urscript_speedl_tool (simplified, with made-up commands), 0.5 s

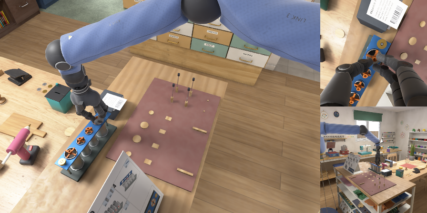R -262 763 558, 7 100 2, 100 -6 -4, 2, tips 0 -13 177, 15 16 178, -15 8 177. Base. Camera 909, 2 77 63, 100 -2 0

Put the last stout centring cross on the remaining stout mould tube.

speedl(in_tool([0.000, 0.000, 0.005, 0.00, 0.00, 0.00]), a=5)
rq_move(255)
set_thumb([0.000, 0.000, 0.000])
set_index([0.000, 0.003, 0.000])
set_middle([0.000, 0.000, 0.000])
set_base([0.000, 0.000, 0.000])
